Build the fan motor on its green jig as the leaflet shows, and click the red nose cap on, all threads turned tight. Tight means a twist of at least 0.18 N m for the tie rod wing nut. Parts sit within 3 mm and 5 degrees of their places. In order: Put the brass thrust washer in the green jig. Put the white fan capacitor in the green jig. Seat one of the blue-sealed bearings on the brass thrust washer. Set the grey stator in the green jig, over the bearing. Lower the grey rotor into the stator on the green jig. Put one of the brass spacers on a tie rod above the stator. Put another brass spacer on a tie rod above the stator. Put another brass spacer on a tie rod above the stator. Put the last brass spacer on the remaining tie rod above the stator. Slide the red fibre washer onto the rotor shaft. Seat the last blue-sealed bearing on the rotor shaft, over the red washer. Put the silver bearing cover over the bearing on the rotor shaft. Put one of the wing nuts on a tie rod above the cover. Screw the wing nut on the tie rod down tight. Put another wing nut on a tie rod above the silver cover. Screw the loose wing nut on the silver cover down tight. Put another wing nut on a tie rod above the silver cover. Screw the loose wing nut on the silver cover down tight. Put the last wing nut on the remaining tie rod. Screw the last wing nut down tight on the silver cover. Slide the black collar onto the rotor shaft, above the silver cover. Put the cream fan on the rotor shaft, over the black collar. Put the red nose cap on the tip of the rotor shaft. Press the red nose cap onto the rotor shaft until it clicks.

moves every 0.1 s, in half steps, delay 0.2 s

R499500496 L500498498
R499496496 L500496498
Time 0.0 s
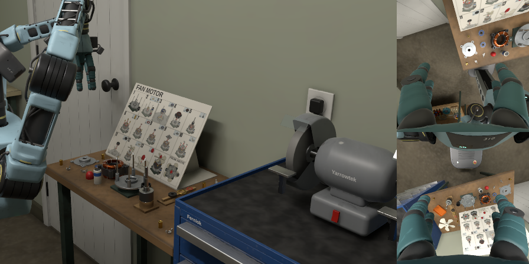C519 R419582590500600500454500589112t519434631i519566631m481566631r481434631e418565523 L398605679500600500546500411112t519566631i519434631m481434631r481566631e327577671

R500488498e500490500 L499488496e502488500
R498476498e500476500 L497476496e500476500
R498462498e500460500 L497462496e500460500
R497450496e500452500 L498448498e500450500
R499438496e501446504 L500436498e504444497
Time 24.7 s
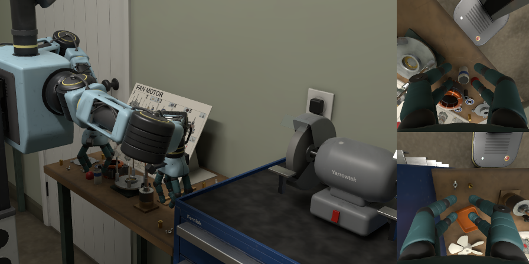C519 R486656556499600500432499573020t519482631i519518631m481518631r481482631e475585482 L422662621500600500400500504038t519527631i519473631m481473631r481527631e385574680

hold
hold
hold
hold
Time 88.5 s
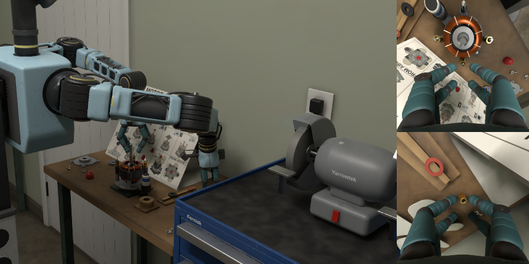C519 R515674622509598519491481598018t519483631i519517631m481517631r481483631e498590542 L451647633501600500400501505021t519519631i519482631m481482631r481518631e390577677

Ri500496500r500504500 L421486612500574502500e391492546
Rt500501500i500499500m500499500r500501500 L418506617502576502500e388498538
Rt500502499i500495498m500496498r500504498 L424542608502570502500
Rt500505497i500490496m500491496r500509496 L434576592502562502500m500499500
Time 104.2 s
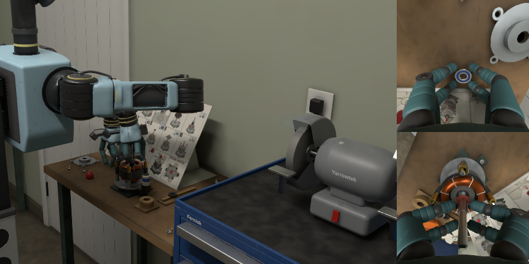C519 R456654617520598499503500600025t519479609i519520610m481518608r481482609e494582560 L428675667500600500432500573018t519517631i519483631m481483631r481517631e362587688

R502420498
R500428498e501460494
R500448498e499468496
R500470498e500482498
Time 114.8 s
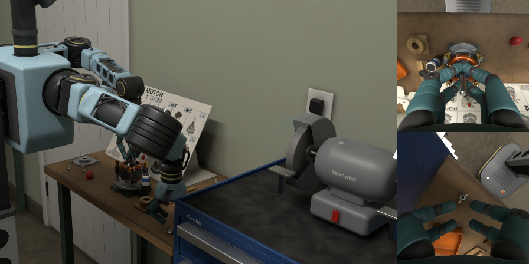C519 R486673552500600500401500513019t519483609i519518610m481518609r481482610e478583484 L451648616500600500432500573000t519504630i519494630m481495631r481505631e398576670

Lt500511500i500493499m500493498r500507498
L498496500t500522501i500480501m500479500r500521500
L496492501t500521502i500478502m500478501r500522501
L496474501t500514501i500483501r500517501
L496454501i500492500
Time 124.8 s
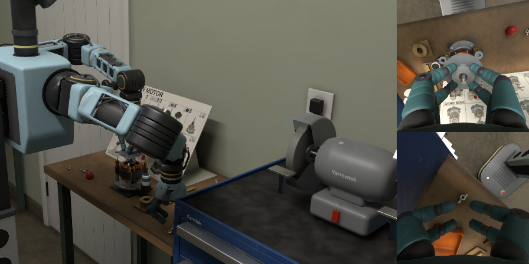C519 R486673552500600500401500513019t519483609i519518610m481518609r481482610e478583484 L452644617501600500444500583020t519518629i519482630m481483630r481518630e398574670

L498522500
hold
hold
L500502500t499489497m501517493
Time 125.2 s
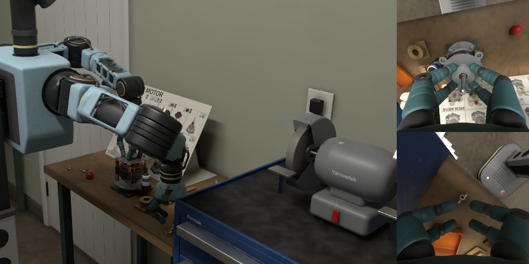C519 R485673552500600500401500513019t519483609i519518610m481518609r481482610e478583484 L451648617501600500444500583020t519519629i519483630m481483630r481518630e399576670

hold
hold
R498514502500496500500 Lt500494498i500510496m500509497r500490496
R499528504500492500500 L500500500t500500499i500499500m500499500r500499500
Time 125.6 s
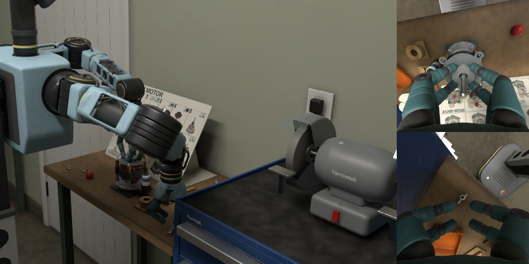C519 R485673552500600500401500513019t519483609i519518610m481518609r481482610e478583484 L451649617501600500444500583020t519519630i519483630m481483630r481518630e399577670

R499536504 Lt500502500i500498500m500498500r500502500
R498532502 L498494500t500504500i500496500m500496500r500504500
R498522500 L498480500r500503500
L498462500e500476498
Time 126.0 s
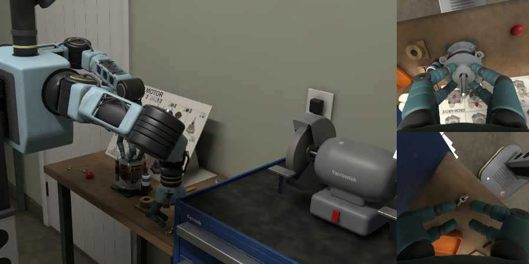C519 R486677552500600500401500510019t519483609i519518610m481518609r481482610e480584486 L451649617500600500444500583023t519521630i519481630m481482630r481520630e399577670

L496444501
L496436501i500498500m500497500r500501500
L496438499t499501501i500497501m500496501r500502501
L496448501t499502501i500497501m500496501r500503501
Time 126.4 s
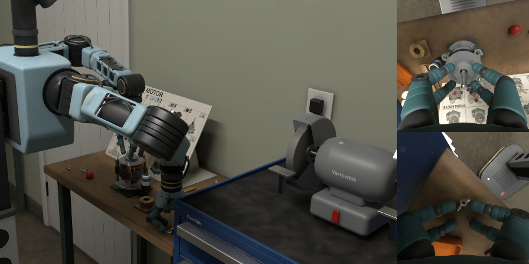C519 R486680552500600500400500510019t519483609i519518610m481518609r481482610e481585487 L452645617501600500444500583029t519523630i519478630m481479630r481523630e398574670

L498466500i500497501
hold
hold
Lm500499500
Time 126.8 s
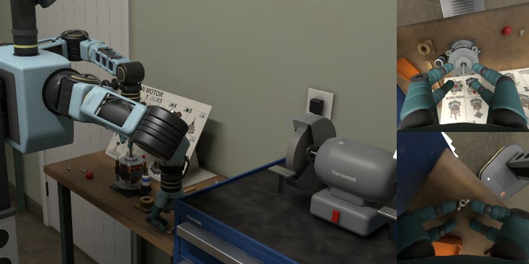C519 R486680552500600500400500510019t519483609i519518610m481518609r481482610e481585487 L451636617501600500444500583033t518525631i519476631m481475631r481525631e397570670

R498498500
hold
hold
L496500501
R496498503 L494500501
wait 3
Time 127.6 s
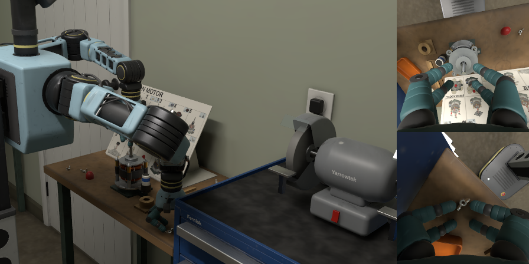C519 R486680552500600500401500510019t519483609i519518610m481518609r481482610e481585487 L451635617501600500444500583034t518525631i519475631m481474631r481525631e397570670

R498498500
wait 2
Lt500503501i500497501m500498501r500503501
Lt500512503i500488503m500488503r500512503
Lt500526503i500474503m500474503r500526503
Lt500534500i500465500m500465500r500535500
Lt500529498i500469498m500469498r500531498
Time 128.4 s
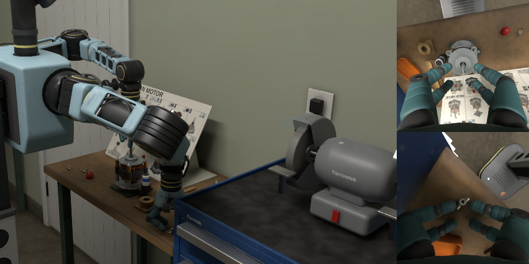C519 R486680553500600500400500510019t519483609i519518610m481518609r481482610e481585488 L451635617501600500444500583041t518529632i519472632m481472632r481528632e397570670

Lm500480497
hold
hold
hold
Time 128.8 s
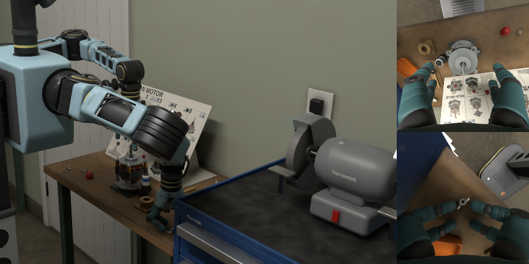C519 R486680553500600500400500510019t519483609i519518610m481518609r481482610e481585488 L451635617501600500444500583110t518564632i519438632m481438632r481562633e397570670

Rt500505501i500495500m500495500r500506500 L485492508500498500500t500489499i500511499m500511499r500489499
L472486516500494500500
Rt500505500i500495500m500495500 L461480524500490500500t500490499i500510499m500511499r500490499
Rt500506500i500495500m500495500r500506500 L456478529500486500500t500489499i500510499m500510499r500490499
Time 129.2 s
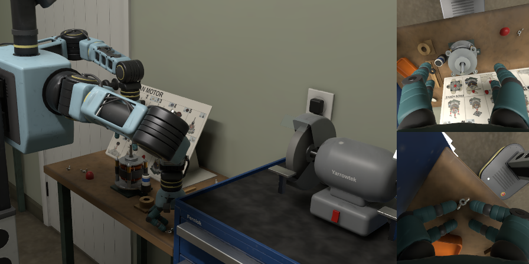C519 R486680553500600500400500510015t519485609i519516610m481516609r481484610e481585488 L450635617501600500444500583105t518560632i519439632m481439632r481561632e397570671

Rt500506500i500495500m500495500r500506500 L448478534500484500500t500488497i500511500m500512499r500489500
Rt500505500i500495500m500495500 L441478539500482500500t500487493i500512496m500513494r500488496e444482534
Rt500505500i500495500m500495500r500506500 L435478541500480500500t500484485i500512489m500514488r500488490
Rt500500499i500500499m500495499 L433482544500480500500t500484484i500515485m500517483r500485485
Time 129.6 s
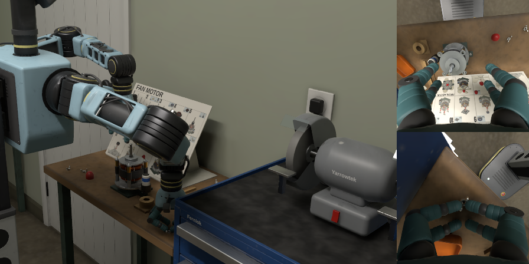C519 R486680553500600500400500510003t519492610i519510610m481510609r481491610e481585488 L443632622501600500438501578078t518545630i519451631m481452631r481548631e391568676

Rt500502498i500497498m500499498r500502498 L434486546500480502500t501488487i500515484m500514485r500485484
Ri500496496m500498497r500502496 L432492546500480502500t500491491i500512487m500511488r500488487
R498498500i500496497 L432500546500480502500t500492496i500509491m500508493r500491491
Rt500503498m500497498r500503498 L431508544500480502500t500491498i500508495m500508496r500492495
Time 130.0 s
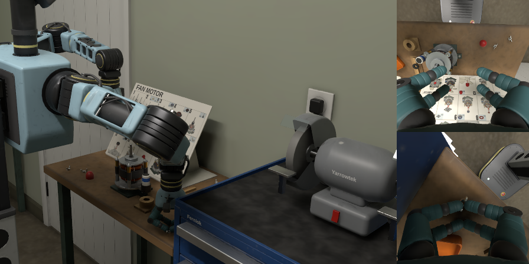C519 R486680553500600500400500510001t519493609i519510609m481508609r481494609e481585488 L432629630501600500428501570040t519527612i519470614m481472613r481529615e376566683

R498496500 L433516544500480502500t500490499i500509497m500510498r500492497
R498494500 L433522542500480500500t500494499i500510499m500509499r500491498e422510517
R498494500 L437530541500480500500t500496500i500506500m500506500r500494499
R498488500 L441538539500482500500i500505500m500504500r500494500
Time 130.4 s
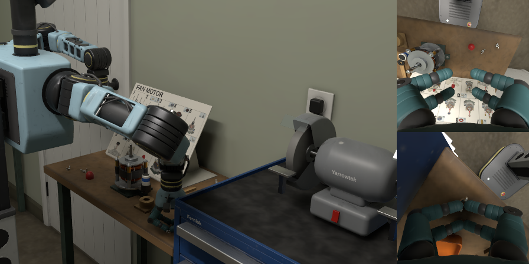C519 R486679553500600500401500510001t519493609i519510609m481507608r481494609e481585487 L421631637501600500421501561020t519516609i519480609m481482609r481521610e363568687

R496466503 L445546536500482502500t500498499i500502499m500502499r500498499
R493436509 L448552534500484502500t500497499i500503498m500503498r500497498
R490402518 L452556531500486502500t500500499i500501500m500501500r500498500
R488378526500502500500 L456560529500486500500t500501500
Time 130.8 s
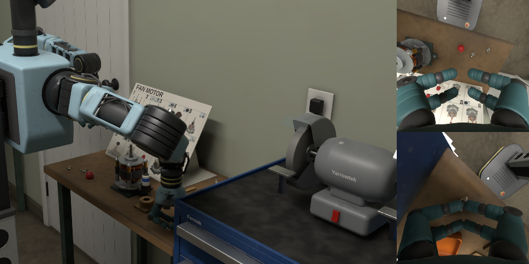C519 R486676553500600500400500510001t519493609i519510609m481507608r481495609e480584487 L413637643501600500416501554014t519514609i519484609m481485609r481516609e353570689

R491364536 L458562528500488500500
R496358541 L457564526502488500500
R498356545 L459566526500488500500
R493358548500502500500 L459566526502488500500
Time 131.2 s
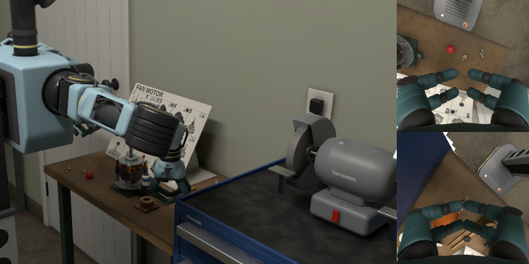C519 R484657557500600500401500511001t519493609i519510609m481507608r481495609e478582484 L406647648501600500412501547013t519514609i519485609m481486609r481514609e344576689

R474370558 L461566526500488500500
R454388573500504500500e562472578 L461564526502488500500e461520493
R441418595498504500500 L461564524500488500500e462514491
R437448612498506500500 L463562523500488500500
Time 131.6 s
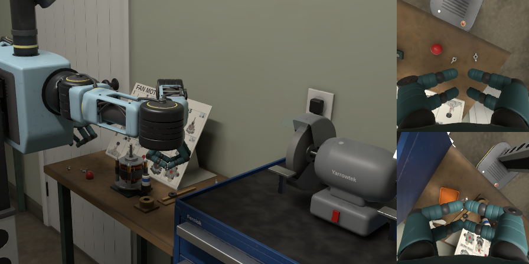C519 R483635566500600501401500512001t519493609i519510609m481507608r481495609e482580488 L400658652501600500409501541013t519515609i519485609m481486609r481514609e336581688

R437474626500506502500 L468556519500490500500
R438490634500506502500 L478550515
R437498638502506502500e536470671 L485544508
R437500640502506502500 L488538504500498500500
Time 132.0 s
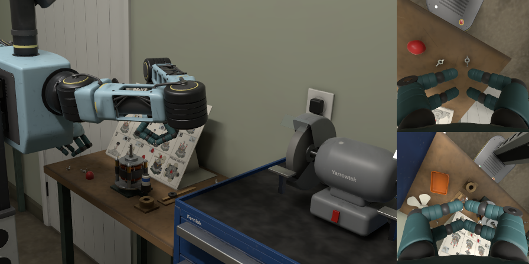C519 R473626584500600499401501515001t519493609i519510609m481507608r481495609e494575508 L394668656501600500406501535013t519515609i519485609m481486609r481514609e330583686

R439506638502508502500 L492526501
R440514636502508502500
R444536629
R446560619502506500500
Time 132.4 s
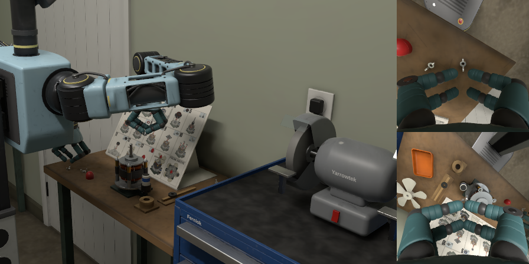C519 R463627609500600499402500519001t519493609i519510609m481507608r481495609e498570542 L393674657500600500406500534013t519515609i519485609m481486609r481514609e330585686

R454588601
R461604584504504499500e468544589
R471600563
R478584546504502499500
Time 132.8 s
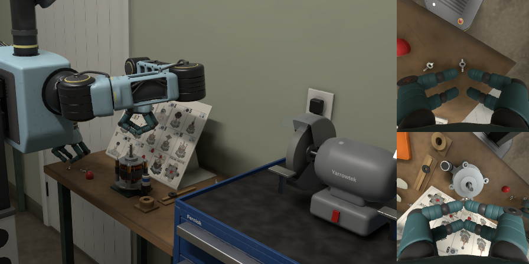C519 R456636626500600498402500521001t519493609i519510609m481507608r481495609e494574558 L393674657501600500406501534013t519515609i519485609m481486609r481514609e330586686

R488554526
hold
R498510502
hold
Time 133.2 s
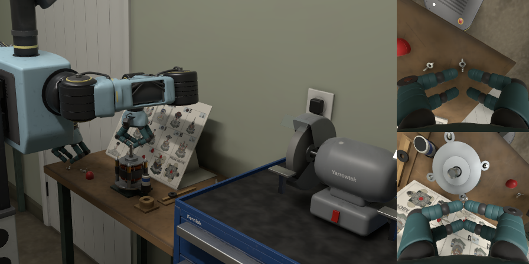C519 R452649633500600499403500522001t519493609i519510609m481507608r481495609e490580568 L393674657501600500406501534013t519515609i519485609m481486609r481514609e330586686

hold
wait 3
R501500496 L503498495
hold
hold
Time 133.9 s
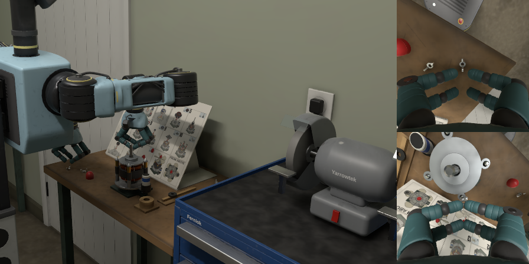C519 R452650633500600500403500523001t519493609i519510609m481507608r481495609e490581568 L393674657501600500406501534013t519515609i519485609m481486609r481514609e330586686

hold
hold
R501506496500502502500
R503512493
R503516493
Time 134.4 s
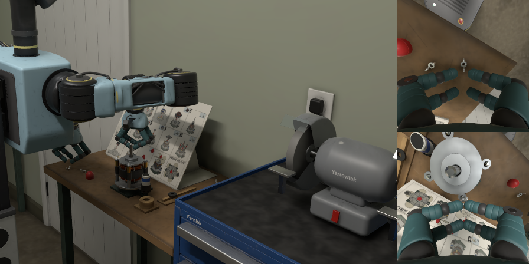C519 R452650633500600500403500523001t519493609i519510609m481507608r481495609e490581568 L393674657501600500406501534013t519515609i519485609m481486609r481514609e330586686

R503516493
R501512496
hold
hold
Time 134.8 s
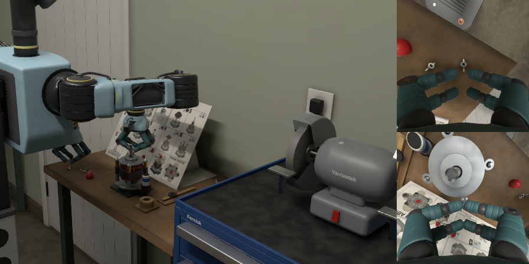C519 R453653633499600500403499523001t519493609i519510609m481507608r481495609e490582567 L393674657501600500406501534013t519515609i519485609m481486609r481514609e330586686

Rt500502499i500496498m500498499r500502499
R499500496t500501500i500499500m500499500r500501500
R499496496t500499500i500501500m500501500r500499500
R499494496502498500500t500496500i500503500m500503500r500497500
R497486496502490500500t500494500i500506500m500505500r500495500
R496480499502480498500i500505500m500505500r500493500
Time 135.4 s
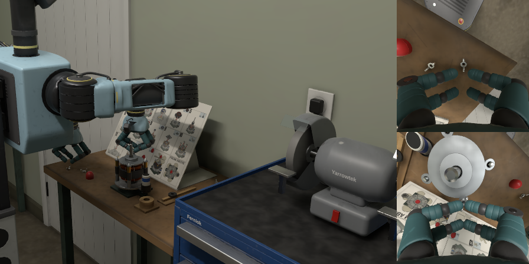C519 R453653633499600500403499523002t519493609i519510609m481508609r481494609e490582567 L393674657501600500406501534013t519515609i519485609m481486609r481514609e330586686

R494480499500472498500i500501500
R494486499500470498500
R494492499500478500500t500499500
hold
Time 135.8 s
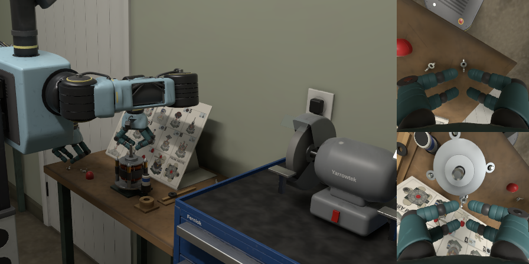C519 R452650633500600500401500510011t519487609i519514609m481513609r481487609e490581568 L393674657501600500406501534013t519515609i519485609m481486609r481514609e330586686

hold
R500498498500498500500
hold
hold
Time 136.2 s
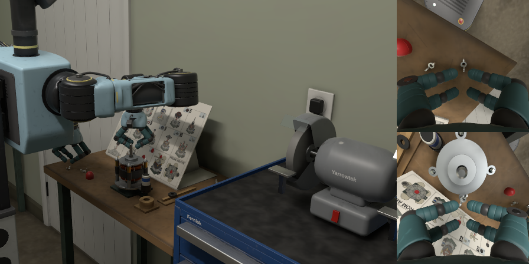C519 R452649633500600500400500505011t519486609i519514609m481513609r481486609e490581568 L393674657501600500406501534013t519515609i519485609m481486609r481514609e330586686

hold
R485500506t500505500i500495500m500495500r500505500
R470502514502498500500
R470506514t500505500i500495500r500505500
R481512509t500505500i500495500m500495500r500505500
R492516501t500505500i500495500m500495500r500505500e495504507
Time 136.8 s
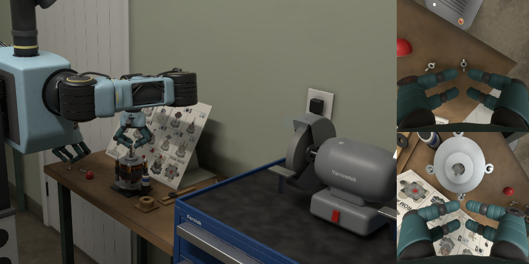C519 R450649634500600500400500505005t519490609i519511609m481510609r481489609e489581570 L393674657501600500406501534013t519515609i519485609m481486609r481514609e330586686

R500516498t500501499i500498499m500499499r500502499e498502502
R508512503t500503498i500495497m500496497r500504497
R521508507t500502498i500496497m500497498r500503497
R545502504i500497498r500503498
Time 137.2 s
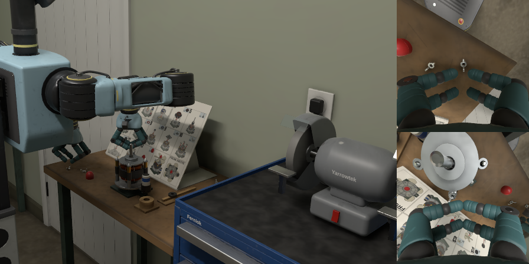C519 R448652635500600500400500504000t519494610i519507610m481507609r481493610e488582572 L393674657501600500406501534013t519515609i519485609m481486609r481514609e331585686

R566502495
R559502473
R534502455t500501500
R499500450t500501499i500497498
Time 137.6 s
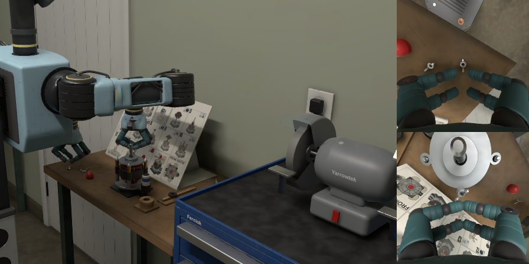C519 R453653637500600500400500504000t519495608i519507609m481506609r481494609e489582570 L393674657501600500406501534013t519515609i519485609m481486609r481514609e331585686

R471500456
R444500474t500501499i500498499m500498499
R426502494i500499500r500502499e481496537
R436502519t500501500e473500548
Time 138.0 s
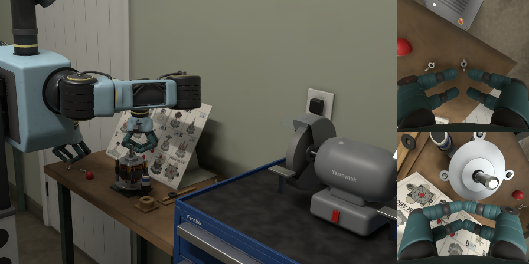C519 R456653631500600501400500504000t519494609i519506608m481506609r481494609e492582564 L393674657501600500406501534013t519515609i519485609m481486609r481514609e331585686

R463500540t500500499i500499499
R494498545t500501499i500498498m500497498r500503498
R522500539m500498498r500502498
R552500523t500502499i500497498m500497497r500504497
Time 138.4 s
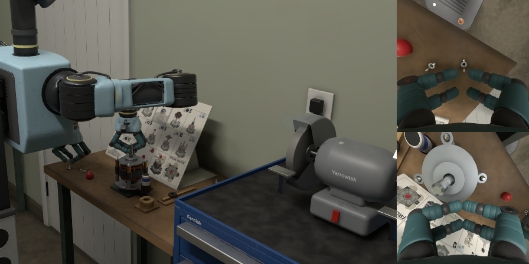C519 R447653632500600500400500504000t519493609i519506609m481506609r481493609e489582570 L393674657501600500406501534013t519515609i519485609m481486609r481514609e331585686

R573504504t500502498i500495496m500495495r500506495
R566504481i500495496m500495496
R543502460t500499501i500500499m500499499r500501499
R507500449
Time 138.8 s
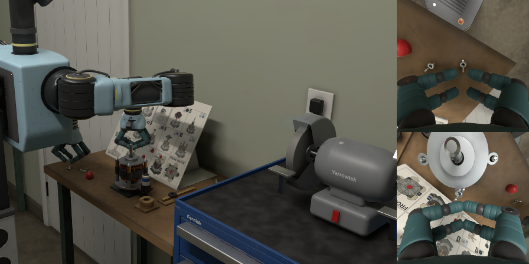C519 R452653637500600500400500504000t519495607i519506608m481506608r481494608e488582571 L393674657501600500406501534013t519515609i519485609m481486609r481514609e331585686

R481500450t500499501m500500499
R451500467m500500499r500501499e497496507
R432502487i500500501
R435502511
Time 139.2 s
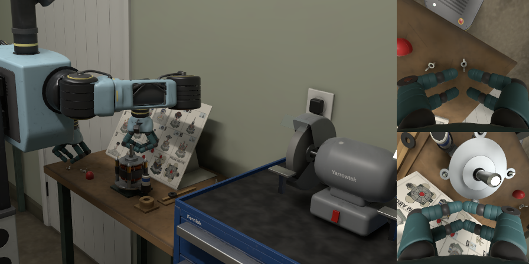C519 R456653631500600501400500504000t519493608i519506607m481507608r481494608e492582564 L393674657501600500406501534013t519515609i519485609m481486609r481514609e331585686

R454500529
R483500539t500501499i500498499m500498499r500502498
R504498542t500504497i500496497m500495497r500504497
R525498533i500495496r500505496
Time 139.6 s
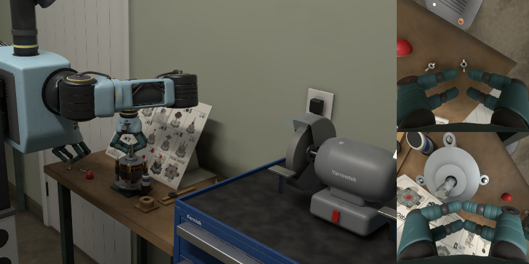C519 R447653631500600500400500504000t519492609i519507608m481507608r481494608e490582569 L393674657501600500406501534013t519515609i519485609m481486609r481514609e331585686

R541500520i500496497m500495497
R557504504t500500501i500498499m500498499r500502499
R567504487t500498502i500500501m500500501r500499500
R549504463i500501500m500501500
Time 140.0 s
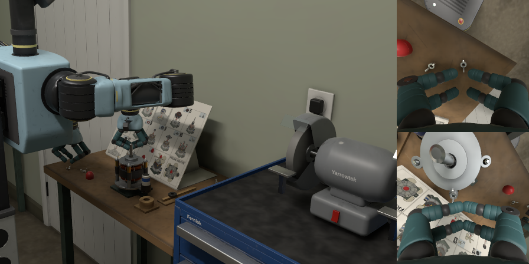C519 R450653637500600500400500504000t519495606i519506607m481506607r481494607e488583571 L393674657501600500406501534013t519515609i519485609m481486609r481514609e331585686

R521500447
R486500447t500501500i500498499m500499499r500502499e513492476
R462500463t500503498i500496497m500496497r500505497
R441502484i500496499m500495497
